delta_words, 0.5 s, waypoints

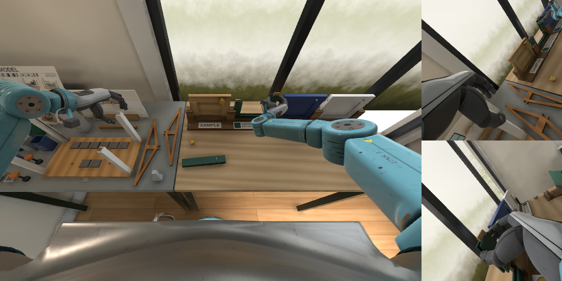R 318 468 567, 2 14 99, 100 1 -3, 32, tips 14 23 124, 23 69 125, 6 70 125. L -340 370 368, 8 98 19, -37 21 -90, 48, tips 15 -15 124, 24 -79 125, 6 -78 125. Base. Head 0 56. Camera 632, 0 83 56, 100 0 0

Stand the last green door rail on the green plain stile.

R down 12 close 15t501516496i499492498m500492498 L right 0 tipaway 0 close 1t500500500i500499500m500500500 B500500500
